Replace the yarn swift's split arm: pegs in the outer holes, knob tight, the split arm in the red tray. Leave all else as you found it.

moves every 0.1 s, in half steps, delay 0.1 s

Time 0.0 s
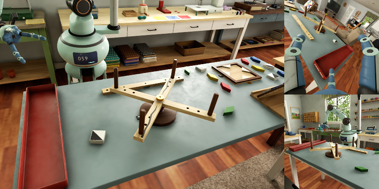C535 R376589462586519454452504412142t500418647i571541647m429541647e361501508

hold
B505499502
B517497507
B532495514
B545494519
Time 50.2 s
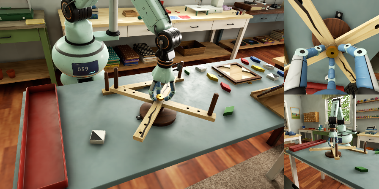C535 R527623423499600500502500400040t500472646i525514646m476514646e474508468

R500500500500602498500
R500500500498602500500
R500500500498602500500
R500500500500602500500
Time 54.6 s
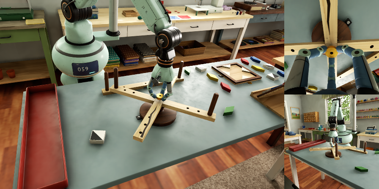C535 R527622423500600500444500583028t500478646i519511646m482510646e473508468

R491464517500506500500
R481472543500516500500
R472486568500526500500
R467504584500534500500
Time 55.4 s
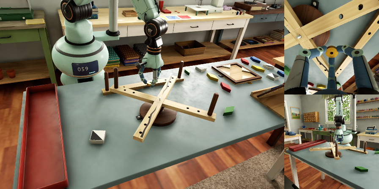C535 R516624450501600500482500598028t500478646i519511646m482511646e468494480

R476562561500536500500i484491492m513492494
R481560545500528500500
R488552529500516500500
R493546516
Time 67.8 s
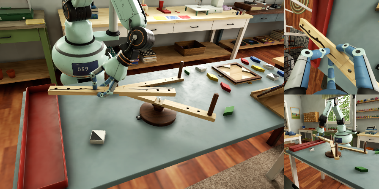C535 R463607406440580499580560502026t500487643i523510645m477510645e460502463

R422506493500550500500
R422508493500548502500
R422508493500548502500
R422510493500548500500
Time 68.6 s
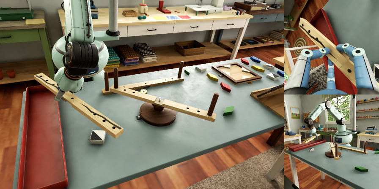C535 R429611404454579541559561447026t500486643i523510645m477510645e442509448

R420520495500548502500
R416528495500546502500
R416536495498540500500
R434544496498526500500
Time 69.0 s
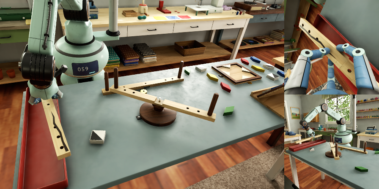C535 R411617404471579554536562430026t500486643i523510645m477510645e428516441

R458548497498512500500
R480540499500504500500
R494526500
Rm534494481
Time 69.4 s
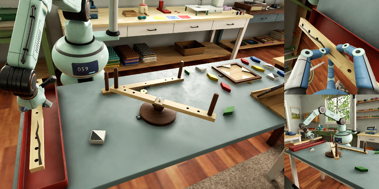C535 R403626403476579557530562427026t500486643i523510645m477510645e421524437

R502502500
hold
R500500500498500500500
hold
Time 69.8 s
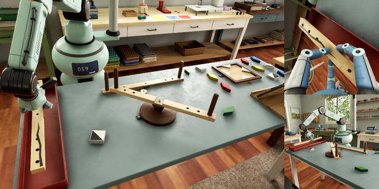C535 R404627403476579557530562427026t500486643i523510645m477510645e421524436

hold
hold
R504510498
R506524496
R508536494
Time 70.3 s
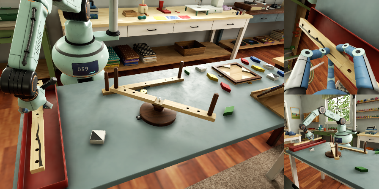C535 R404629403476579557530561427026t500486643i523510645m477510645e421526436

R508544494
R504546498498500498500
R502542498
R500534498
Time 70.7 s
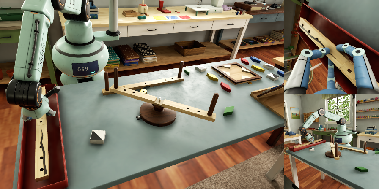C535 R405638402477579556530561427026t500486643i523510645m477510645e422533433

R500526500
R500518500
R500512500
R500510500i465495481
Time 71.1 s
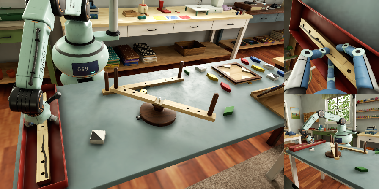C535 R405643402477579556530561427026t500485644i522509645m477509645e422535432

hold
hold
hold
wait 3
R500508502500500500500i478494490m521493490
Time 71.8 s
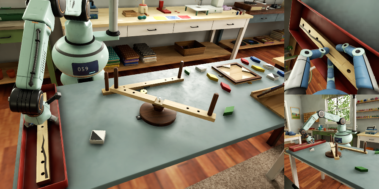C535 R405643402477579556530561427026t500485643i522509645m477509645e422536432

Ri496499499m504499499
Rt500498500i501501500m499501500
Rt500497500i503503500m497503500
Rt500490501i505506501m495506501
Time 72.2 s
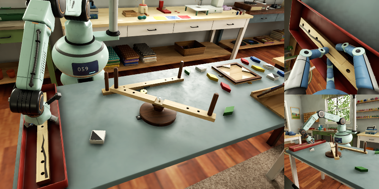C535 R405643402477579557530561427030t500483643i524507645m475507645e422536432

Rt500486502i507509501m493509501
R500504502t500486502i508510502m492510502
Rt500493502i509511503m491511503
R500498500t500496501i512514504m489513504
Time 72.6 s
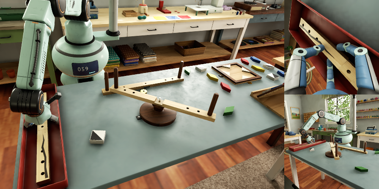C535 R405643402477579556530561427044t500468646i526509644m473509644e422536432

R500486500i512515504m488515504
R500470500i511515503m489515503
R500452502i507512501m493512501
R505434510i497500500m503500500
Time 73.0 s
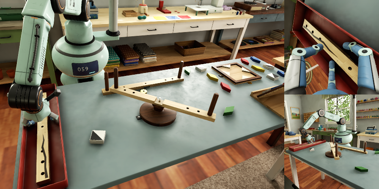C535 R405638402477579556530561427066t500466646i537524648m462524648e422533433

R516424529500502496500i492493499m508493499
R527424550499506490500i492492499m508491499
R536428564497512486500i495494499
R546438573497516482500
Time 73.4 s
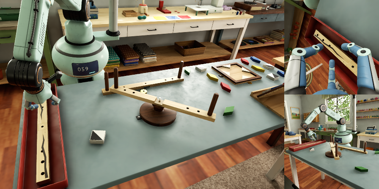C535 R411621412484582555531557424054t500466646i531518647m469518647e423512443

R551446577499520478500
R555452577499524476500
R562458576499528476500m501500500
R566462576501530478500
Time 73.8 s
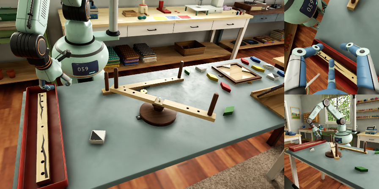C535 R424610428507584555526551418053t500466646i530517646m470517647e422496456

R570468576503532480500
R572474572505532484500
R576478573507534486500
R580482571507536486500
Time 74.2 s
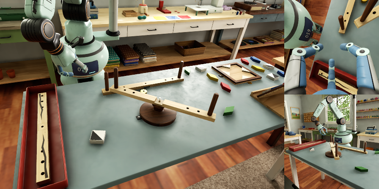C535 R440604444529580552512551415052t500466646i530517646m471517647e424486467

R584486569509536489500
R584490563510536493500
R588496561510536497500
R591500560510536499500
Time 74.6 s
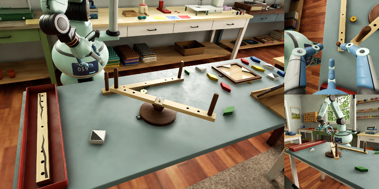C535 R456601457545576548495555417052t500466646i530517646m471517647e426481474

R591504558512536501500
R593508554512538503500
R595514550512538505500
R597518546514538507500
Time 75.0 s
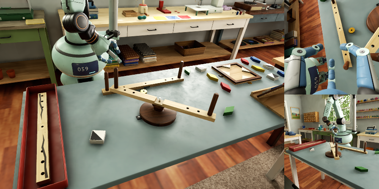C535 R476603469555573540472561426052t500466646i530517646m471517647e431478481

R598522544513538509500
R598526540513538511500
R598532534513538515500
R598538530513538517500
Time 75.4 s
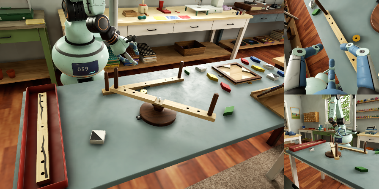C535 R500609479558575531446564446052t500466646i530517646m471517647e444480483

R599544526513536517500
R593550522511530515500
R587558517507524512500
R571560512503516510500
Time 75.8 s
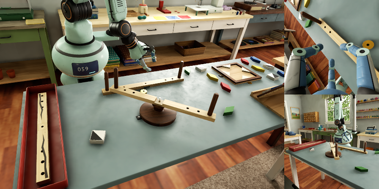C535 R520620484555580524428560465052t500466646i530517646m471517647e460487483

R550558505502510506500
R530550502
R512536499
R502522500
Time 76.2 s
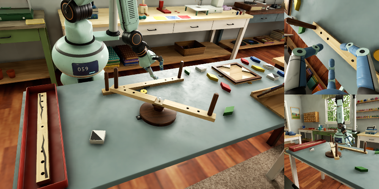C535 R527630485554581523425558469052t500466646i530517646m471517647e469494480

hold
hold
hold
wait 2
R500514500
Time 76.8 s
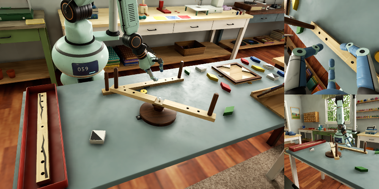C535 R527631485554581522425558469052t500466646i530517646m471517647e471496479

R500528500
R502536500500502500500
R500540500
R498536500
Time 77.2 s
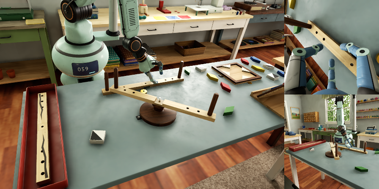C535 R527636485554581522425559469052t500466646i530517646m471517647e474500477

R500528500
R500516500
hold
hold
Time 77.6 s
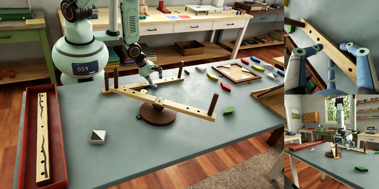C535 R527642485554581522425558469051t500466646i530516646m471516646e477506475

Rt500505500i495499500m505499500
Rt500511500i490496500m510496500
Rt500511500i490496500m510495500
Rt500512500i496499500m510495500
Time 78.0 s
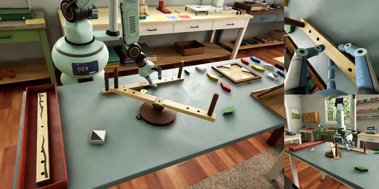C535 R527643485554581522425558469039t500473646i525514646m476513647e478506475

Rt500502500i497499499m503499499
Rt500505497i487494495m513494494
Rt500512492i476488488m522489487
Rt500518489i469484482m530485481
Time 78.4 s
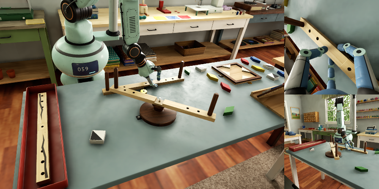C535 R527643485554581522425558469031t500482645i525511647m477510647e478506475

Rt500513492
Rt500507497
Rt500504498m530489482
Ri470490482
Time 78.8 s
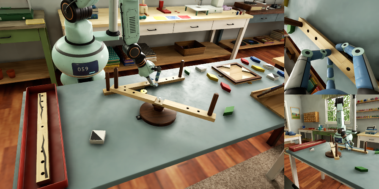C535 R527643485554581522425559469022t500491639i523507646m478507645e478506475

Rt500504498
Ri469490482
Rt500504499
Rm531490482
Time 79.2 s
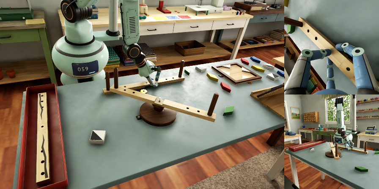C535 R527643485554581522425559469022t500490639i523507645m478507645e478506475

Ri469491483
hold
Ri469491482
R500498500
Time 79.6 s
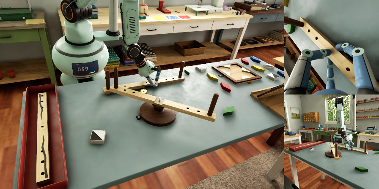C535 R527643485554581522425559469022t500491640i523507645m478507645e478506475

R500488500
R500476500
R500466502
R500460500t500503499i468492482m532491481
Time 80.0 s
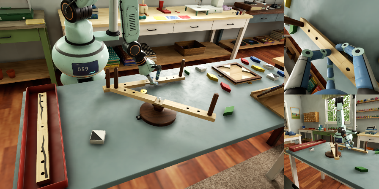C535 R527638485554581522425559469022t500491640i523508645m478507645e475502477

R498462500
R498472500
R500484500
hold
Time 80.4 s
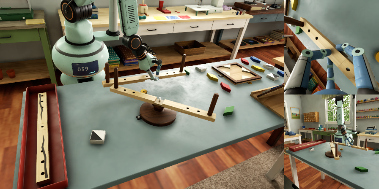C535 R527632485554581522425559469022t500491640i523508646m478507645e472497479

Rt500502500m533492481
hold
Ri467492481
hold
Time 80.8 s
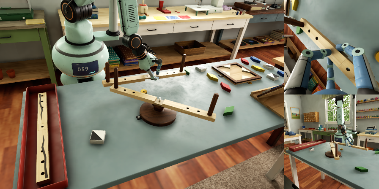C535 R527632485554581522425559469022t500491640i523508646m478507645e472497479

Rm533491480
Rt500501500
R500496500
R498484500
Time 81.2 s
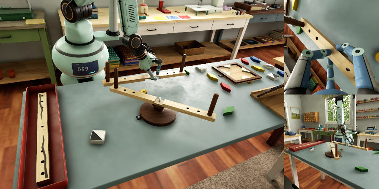C535 R527632485554581522425559469022t500491640i523508646m478507645e472497479

R494470500
R482448499500496502500t500500501
R468426496500492500500m534492480
R454416491500486500500i466492480
